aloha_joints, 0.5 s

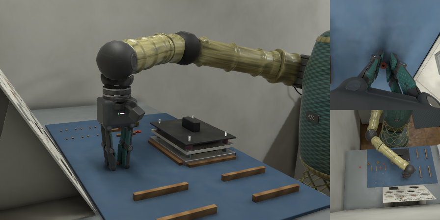R joints 100 4 83 62 -78 -89 -44, 873 165 26, 0 0 -100, 98 20 0, 19. Torso joints 421. Base. Camera 990 931 342, -28 -93 -24, -96 28 3
[1.749, 0.066, 1.445, 1.079, -1.360, -1.556, -0.770, 0.17, 0.421, 0.000, 0.000, 0.000]

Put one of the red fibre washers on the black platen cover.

[1.811, 0.098, 1.479, 1.123, -1.326, -1.613, -0.751, 0.14, 0.420, 0.000, 0.000, 0.000]
